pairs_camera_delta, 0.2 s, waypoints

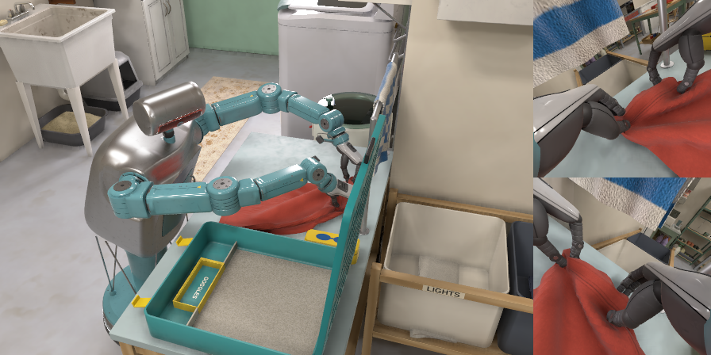R 262 93 1713, 8 61 79, 99 6 -15, 38, tips 15 21 124, 21 74 125, 4 75 125. L 291 13 1812, -10 94 34, -87 -25 42, 0, tips 15 -46 122, 20 -57 125, 4 -56 124. Base. Camera 1893, -4 -82 -57

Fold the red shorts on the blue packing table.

R: position x=-2 y=-1 z=+1 grip=-4 thumb thumb_x=+0 thumb_y=+3 thumb_z=+0 index index_x=+0 index_y=-4 index_z=+0 middle middle_x=+0 middle_y=-4 middle_z=+0 | L: position x=+0 y=+0 z=+0 thumb thumb_x=+1 thumb_y=-7 thumb_z=-4 index index_x=-1 index_y=+11 index_z=-4 middle middle_x=+1 middle_y=+2 middle_z=-1 | base forward=+0 left=+0 turn_left=+0.0
